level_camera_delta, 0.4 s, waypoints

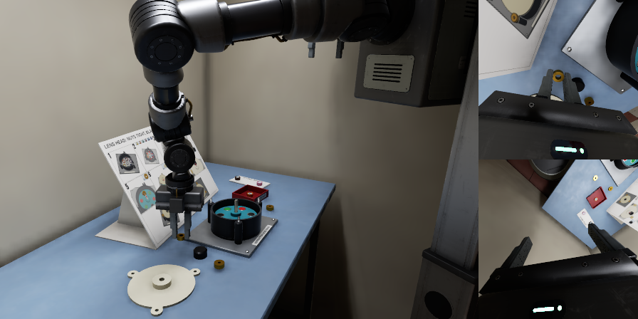R 289 -9 1198, 0 100 0, -88 0 -48, 110. L -137 435 775, 0 100 0, 100 0 -6, 20. Base. Camera 479, 1 29 96, 100 -2 0

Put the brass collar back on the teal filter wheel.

R501500500500500500500 L615424580500500500480 B500500500
